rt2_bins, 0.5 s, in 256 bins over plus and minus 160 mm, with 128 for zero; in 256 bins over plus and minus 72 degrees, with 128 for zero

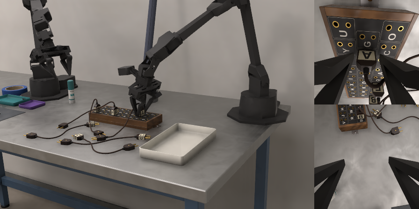R 254 -226 1003, 14 46 -88, 97 -23 4, 66. L 277 106 895, -4 -29 -96, 99 -13 0, 38. Camera 1494 711 1316, -88 -39 -28, -40 92 -3

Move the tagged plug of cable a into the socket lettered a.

0 128 128 128 128 128 128 0 127 128 128 129 128 128 180
